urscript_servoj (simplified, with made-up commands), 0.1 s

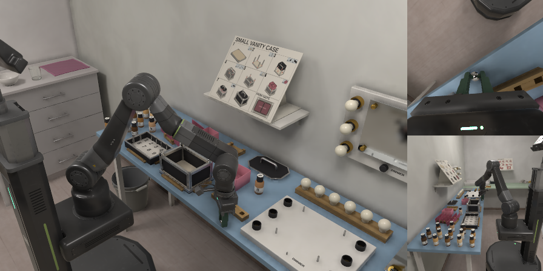R joints 56 43 76 0 62 -25, 315 -489 13, 0 1 -100, 51 86 0, 23. Torso joints 245. Base. Camera -386 -1127 908, 60 63 -50, 73 -69 0
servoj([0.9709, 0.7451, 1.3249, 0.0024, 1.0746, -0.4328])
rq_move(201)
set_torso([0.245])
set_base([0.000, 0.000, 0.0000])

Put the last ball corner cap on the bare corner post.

servoj([0.9710, 0.7380, 1.3225, 0.0024, 1.0838, -0.4330])
rq_move(255)
set_base([0.000, 0.000, -0.0001])
